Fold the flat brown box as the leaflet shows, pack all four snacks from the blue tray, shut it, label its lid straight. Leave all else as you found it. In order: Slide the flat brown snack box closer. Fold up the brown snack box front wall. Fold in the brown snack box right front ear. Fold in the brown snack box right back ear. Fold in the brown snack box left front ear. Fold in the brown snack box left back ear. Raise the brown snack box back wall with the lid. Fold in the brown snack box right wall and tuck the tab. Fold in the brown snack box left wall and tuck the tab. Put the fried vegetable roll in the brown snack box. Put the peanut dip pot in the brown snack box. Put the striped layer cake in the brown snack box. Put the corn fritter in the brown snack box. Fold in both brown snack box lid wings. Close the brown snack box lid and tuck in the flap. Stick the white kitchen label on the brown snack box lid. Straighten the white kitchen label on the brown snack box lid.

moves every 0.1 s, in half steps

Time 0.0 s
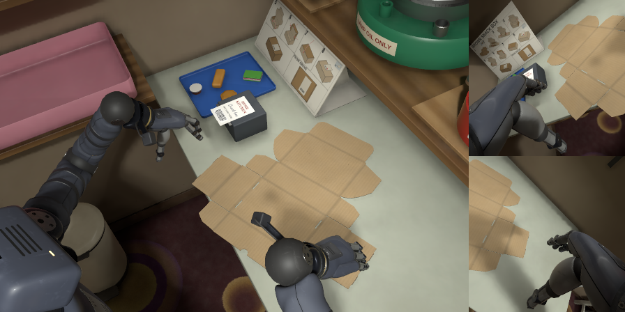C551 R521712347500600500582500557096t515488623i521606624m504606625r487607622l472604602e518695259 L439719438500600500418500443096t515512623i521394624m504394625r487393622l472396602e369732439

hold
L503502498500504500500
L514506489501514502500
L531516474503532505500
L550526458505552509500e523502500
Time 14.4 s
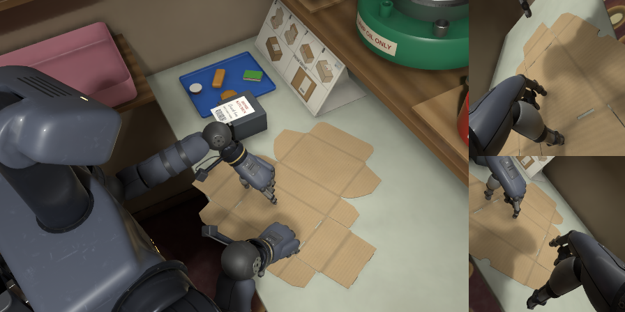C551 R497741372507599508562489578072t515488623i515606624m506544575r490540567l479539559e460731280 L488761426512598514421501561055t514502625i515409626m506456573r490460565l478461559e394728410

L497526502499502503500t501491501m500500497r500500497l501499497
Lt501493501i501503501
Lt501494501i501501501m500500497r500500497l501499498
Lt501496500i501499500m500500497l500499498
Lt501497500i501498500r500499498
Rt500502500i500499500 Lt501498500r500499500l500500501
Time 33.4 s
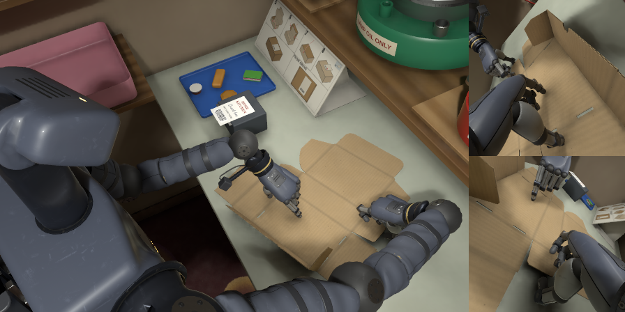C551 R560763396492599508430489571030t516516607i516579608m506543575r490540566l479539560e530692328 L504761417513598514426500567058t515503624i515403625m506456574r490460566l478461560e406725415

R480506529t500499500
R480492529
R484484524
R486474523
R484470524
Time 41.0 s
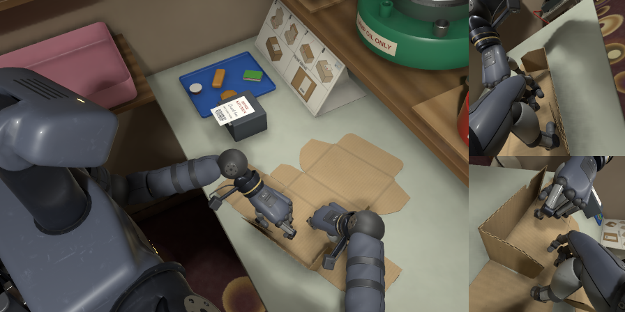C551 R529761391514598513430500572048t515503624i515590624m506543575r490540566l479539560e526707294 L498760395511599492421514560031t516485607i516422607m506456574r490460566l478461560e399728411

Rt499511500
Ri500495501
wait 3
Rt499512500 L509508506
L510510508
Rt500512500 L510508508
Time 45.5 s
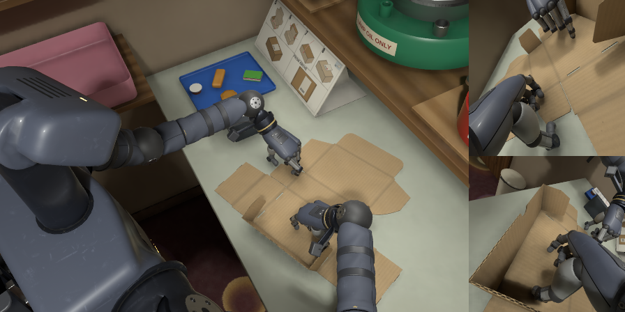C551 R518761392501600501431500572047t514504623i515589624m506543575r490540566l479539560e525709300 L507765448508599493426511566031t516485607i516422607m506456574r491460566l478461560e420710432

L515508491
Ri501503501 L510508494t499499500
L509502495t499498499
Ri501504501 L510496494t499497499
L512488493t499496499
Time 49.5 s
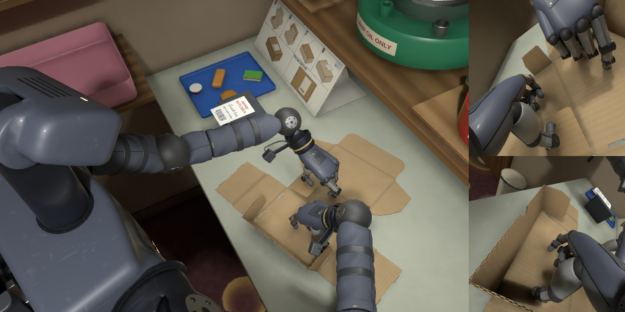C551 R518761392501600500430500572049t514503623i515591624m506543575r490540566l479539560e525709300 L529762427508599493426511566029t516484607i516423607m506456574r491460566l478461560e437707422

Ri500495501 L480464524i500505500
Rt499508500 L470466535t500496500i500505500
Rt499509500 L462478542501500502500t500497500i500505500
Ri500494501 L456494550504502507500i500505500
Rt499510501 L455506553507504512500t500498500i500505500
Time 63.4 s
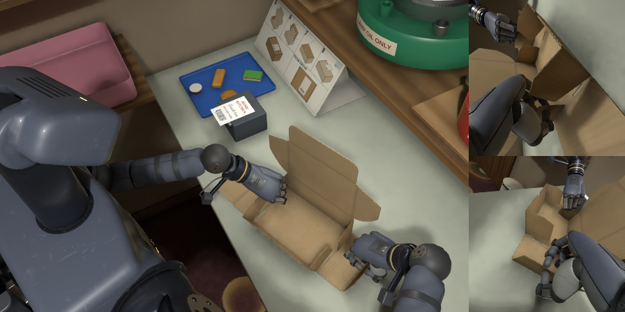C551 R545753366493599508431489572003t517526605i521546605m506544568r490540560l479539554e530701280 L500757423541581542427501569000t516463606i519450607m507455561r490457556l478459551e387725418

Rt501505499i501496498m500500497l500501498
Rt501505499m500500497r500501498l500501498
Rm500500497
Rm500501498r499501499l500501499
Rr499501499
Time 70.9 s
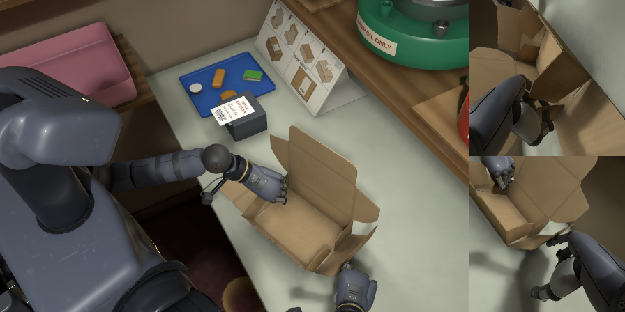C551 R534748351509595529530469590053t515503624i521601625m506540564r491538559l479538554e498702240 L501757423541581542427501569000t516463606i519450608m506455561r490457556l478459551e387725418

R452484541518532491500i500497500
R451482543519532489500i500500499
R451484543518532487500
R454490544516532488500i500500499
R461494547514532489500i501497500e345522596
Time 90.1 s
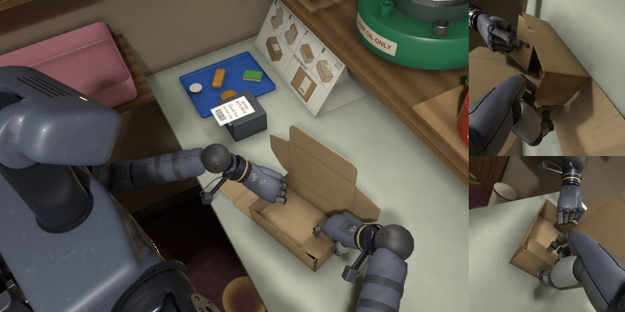C551 R529751379490599511434485573017t516535625i515590625m506543571r490541563l479539557e521712287 L501757424541581542428501569000t516463606i519450608m506455561r490457556l478459551e387725418

Rt501510498
Rt501514496
Rt501515496
Rt500515495
Ri500490501
Rt499511496
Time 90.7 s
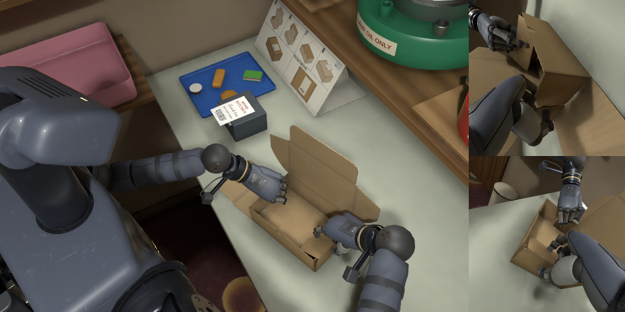C551 R530751378490599511434485573014t516538625i515592625m506543570r490541563l479539557e521712287 L501757424541581542428501569000t516463606i519450608m506455561r490457556l478459551e387725418

hold
Rt500505498i500493501m500500504r500499503l500500503
R502506503496502498500t500508497i500491501m500500502r500499502l500500501
Rm500500501
R504506502496500498500r500500499l501500499
Rr500501498l501500499
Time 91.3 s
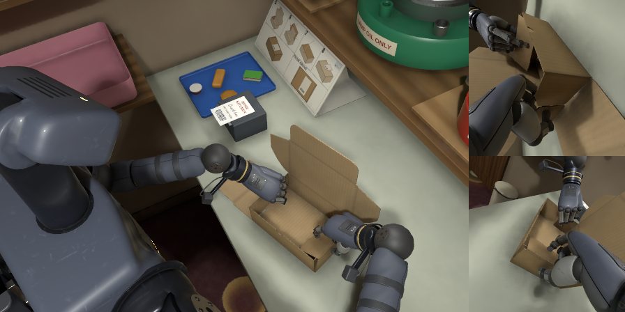C551 R530751378492599510433487573014t516538625i515592625m506543571r490540564l479539558e521712287 L501757424541581542428501569000t516463606i519450608m506455561r490457556l478459551e387725418

R505506501
hold
hold
R505508501
Rt500507498m500500499
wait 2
Rt501511496
Rt501514495
Rt501517494
Rt501520493
Rt501521492
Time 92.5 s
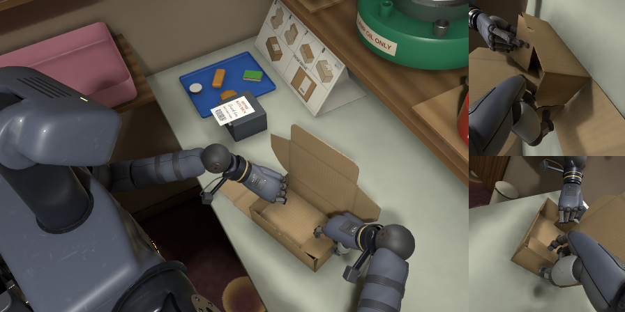C551 R530751378491599510433487573013t516540624i515594625m506543570r490541563l479539557e522712287 L501757424541581542428501569000t516463606i519450608m506455561r490457556l478459551e387725418

Rt500520492i500488501
hold
hold
hold
R503502505506502506500
R503498505512500512500
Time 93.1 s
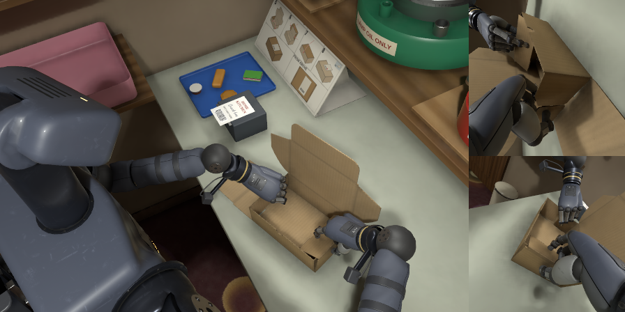C551 R530751378490599512434484573011t515542624i515594625m506543570r490541563l479539557e521712286 L501757424541581542428501569000t516463606i519450608m506455561r490457556l478459551e387725418

R501498506513500513500
R500498507511500510500t498503498
R498500508
R496500509t497501498i501492500
Rt497505497i501493500
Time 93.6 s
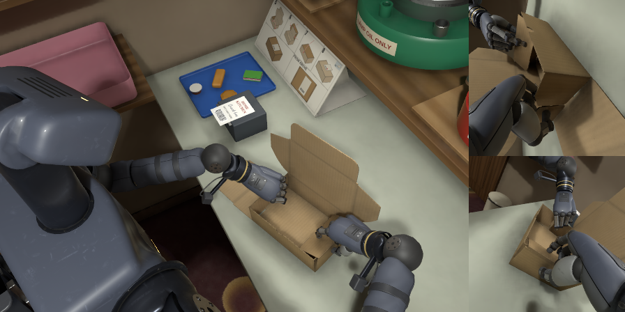C551 R530750378483597519435475572012t514538624i515588626m506543570r490541563l479539557e520713286 L501757424541581542428501569000t516463606i519450608m507455561r490457556l478459551e387725418

R501502506501500502500t498510496
Rt499517494
hold
R500500507499500498500
R497500511493500492500
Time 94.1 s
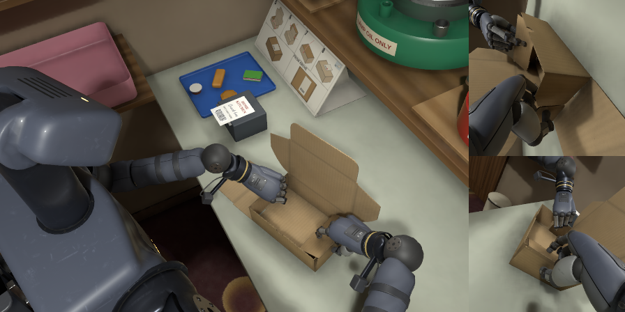C551 R530751378483597519435474572010t514540624i515588626m506543570r490541563l479539557e520713286 L501757424541581542427501569000t516463606i519450608m507455561r490457556l478459551e387725418

R495498515486500488500
R493498516480500482500
R493500516478500478500
R492500514475500478500
R492502514475500478500t500518493i500496500
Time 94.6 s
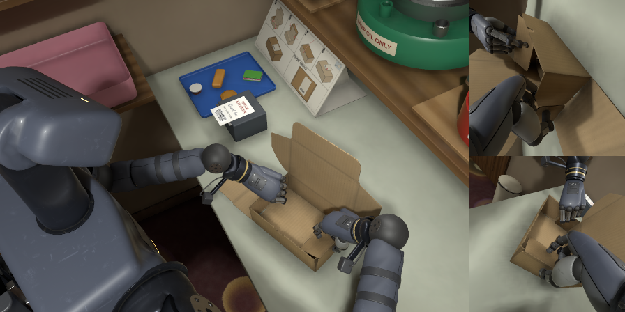C551 R530749379499600502433498574013t513537625i515586625m506543570r490541563l479539557e524710290 L501757424541581542427501569000t516463606i519450608m507455561r490457556l478459551e387725418

R494506513475500478500
R495510510475500478500
R496512509482500485500
R497514507490500492500i501492501
hold
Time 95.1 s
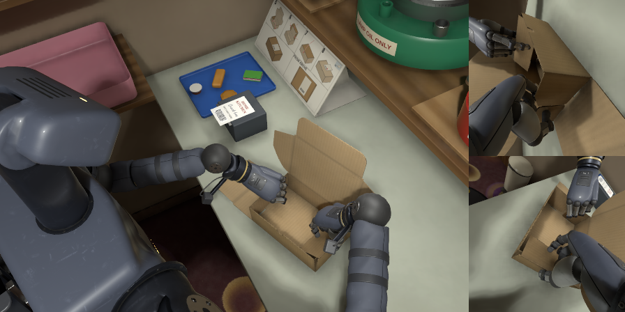C551 R529749380511599489434516573016t512535625i514590625m506543570r490541563l479539557e526708295 L501757424541581542427501569000t516463606i519450608m507455561r490457556l478459551e387725418

R500512504i501490501
R500512504495500499500i501489501
R502514503503500505500
R504514500513500513500
R504512500518498517500 L499522503
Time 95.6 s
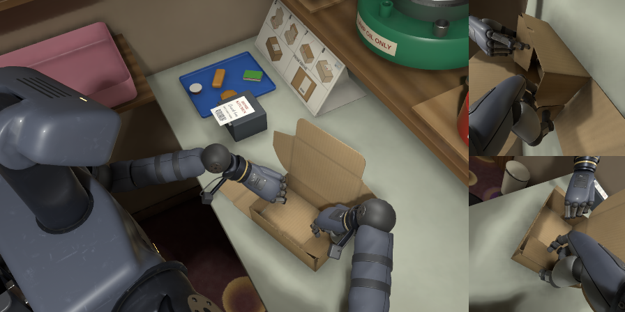C551 R529749379505600495433508574015t512537624i515590625m506543570r490541563l479539557e525709292 L501757424541581542427501569000t516463606i519450608m507455561r490457556l478459551e387725418

R504510500521498520500 L499518503
R503510501521500520500 L498514504
R502510503518502517500i501493500 L498510504
R499508505511500510500 L499506503e501504495
Rt501513495i500494500 L499504503
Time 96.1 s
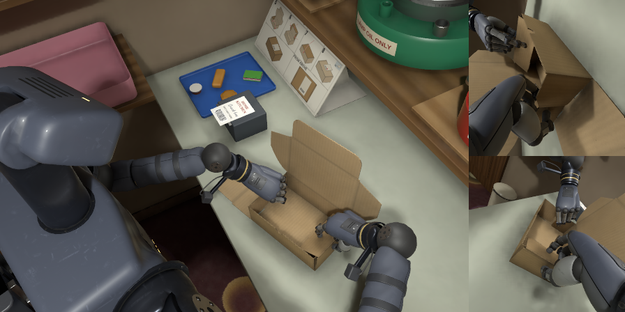C551 R530750379490599512433485573007t512543622i515587625m506543570r490541563l479539557e522711287 L500757424540582542427500569000t516463607i519450608m507455562r490457556l478459551e387725418

R498506504i500492500 Lt504481488m500500501
hold
hold
L503502501
L504500502
hold
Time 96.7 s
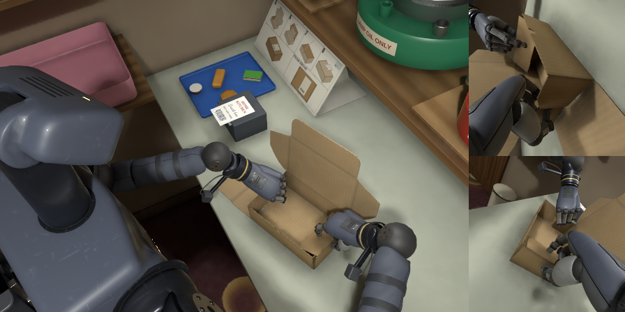C551 R530750380490599512433484573006t513544622i515588625m506543570r490541563l479539557e522711287 L500757424540582542427500569000t516463607i519451608m507455562r490457556l478459551e387725418

L504498502
hold
hold
hold
Rt500499500i500499500
Rt500499500i500499500
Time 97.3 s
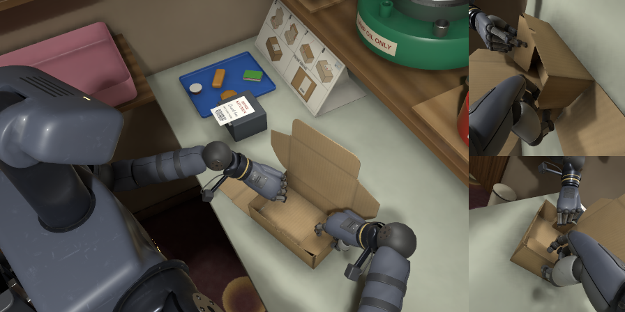C551 R530750380490599512433484573007t513544622i515588625m506543570r490541563l479539557e522711287 L501757425540582542427500569000t516463607i519451608m507455562r490457556l478459551e388725418

Rt500501500i500499500
hold
Ri500498500
Rt500502499i500497500
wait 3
R502504499507500508500 L498500501
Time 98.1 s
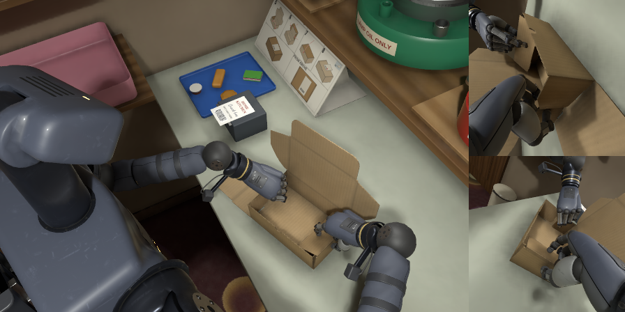C551 R530750380489599513433483573009t512542623i515588625m506543570r490541563l479539557e522712288 L501757425540582542427500569000t516463607i519451608m507455562r490457556l478459551e388725418

R504504500513500513500
R504504500517500516500 L497500502
R502502499515500514500i500500501 L495502503
R500500500510502508500 L497506502
R498500501 L497512499
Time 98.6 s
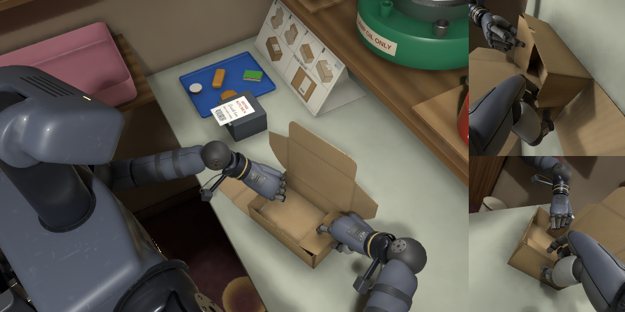C551 R530750380478595524437467570009t512542622i515589626m506543570r490541563l479539557e519714286 L500757425540582542428501569000t516463607i519451608m507455562r490457556l478459551e387725419

R498500504i501500500 L497516499
R496502505 L497520499
R497502507i500499499 L497522499
R495502508
R495502508
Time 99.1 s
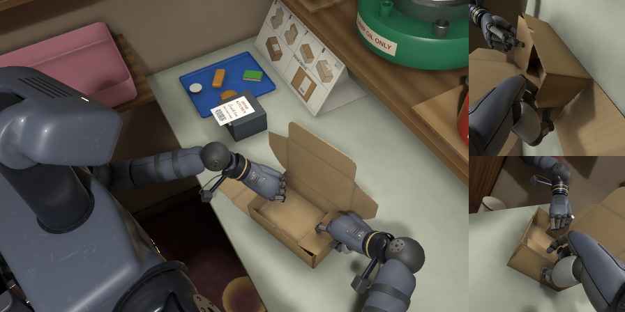C551 R530750380479595524437468570011t512540623i515587625m506543570r490541563l479539557e519714287 L500757425541581542427501569000t516463606i519451608m507455562r490457556l478459551e387725418

Ri500501500
hold
R502502503 L501502502500500500500
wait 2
R498500501i500498501
Ri499497501
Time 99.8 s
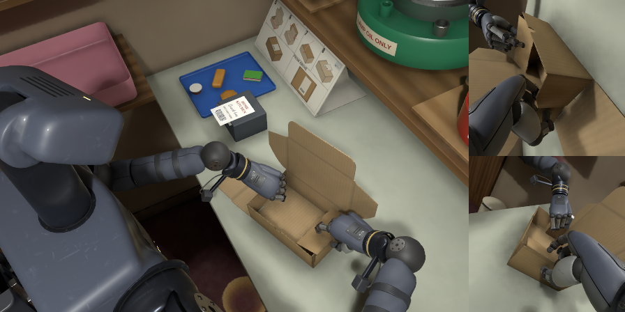C551 R530750381479595524437468570010t512541623i515589625m506543570r490541563l479539557e519714287 L500757425541581542427501569000t516463607i519451608m507455562r490457556l478459551e387725419

R497500502 L499506498
R493500504i499496500 L497514495499502503500
R491502505i500497500 L496520493
Ri501499499 L494522494
Ri502501499 L494522494498500504500
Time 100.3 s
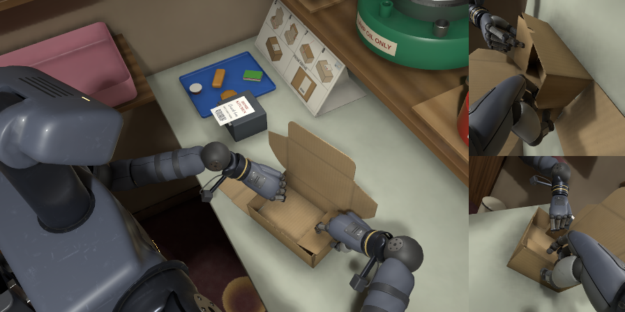C551 R529750381479595524437468570011t511538623i514586625m506543570r490541563l479539557e519714287 L500757425541581542428501569000t516463607i519450608m507455562r490457556l478459551e387724419

Ri502503499
Ri502505499
Ri500502500
Ri499499501
hold
hold
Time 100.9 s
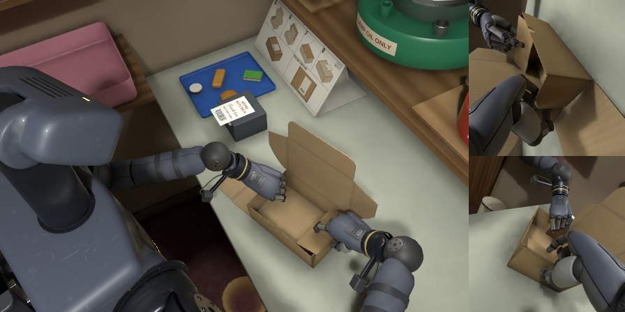C551 R529750381479595524437468570012t511538623i515588625m506543570r490541563l479539557e519714287 L500757425541581542427501569000t516463607i519450608m507455562r490457556l478459551e387725419

hold
R501500502 L501502502500500500500
hold
L501502502
Ri499499500
Ri499498500
R499502503 L498506497
R498502504i499497500 L496514493499502503500
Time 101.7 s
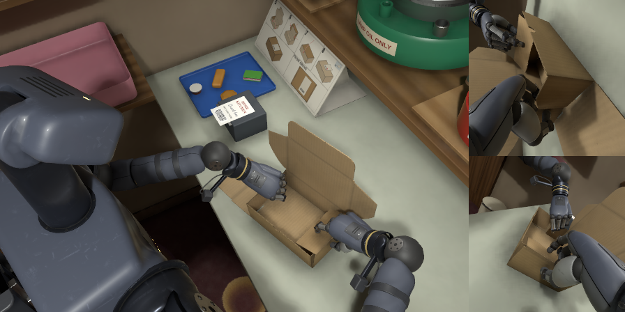C551 R529750381478595524437468570011t512540623i514588625m506543570r490541563l479539557e519714287 L500757426541581542427501568000t516463607i519451608m507455562r490457556l478459551e387725419

R496502505 L495520491
Ri500498500 L495520491498502504500
Ri501499499
Ri502500499
hold
Ri500501501 L494518494
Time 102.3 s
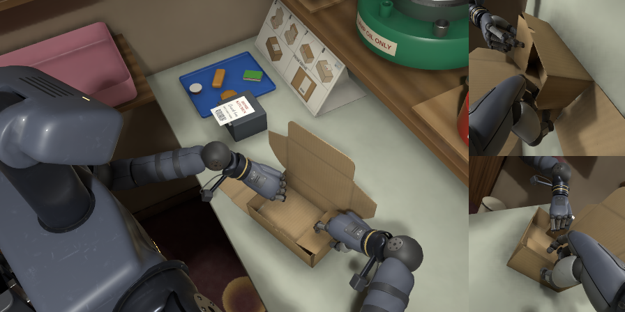C551 R529750381479595524437468570011t512539623i515587624m506543570r490541563l479539557e519714287 L500757425541581542428501569000t515463607i519451608m507455562r490457556l478459551e387724419

R499502503i499498501 L497514495
Ri499498501 L498508497
R500502500i499499501 L499502498
Ri500500501 L501498497
L502494499
